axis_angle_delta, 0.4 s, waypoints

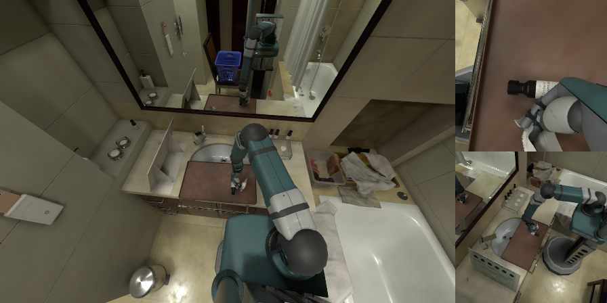R 390 144 813, -53 -62 -58, 18 58 -79, 0, tips 12 72 113, 20 50 122, 5 43 118. Base. Head 8 55. Camera 11 183 1754, 57 8 -82, 14 -99 0

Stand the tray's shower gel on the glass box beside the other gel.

position: -0.8 1.2 0.9; rotation: -0.45 0.02 -0.89 5.3; thumb: 0.7 1.0 -0.6; index: 0.0 -1.3 -0.7; middle: 0.0 0.3 0.1
base: 0.0 0.0 0.0
head: 0.0 -0.1
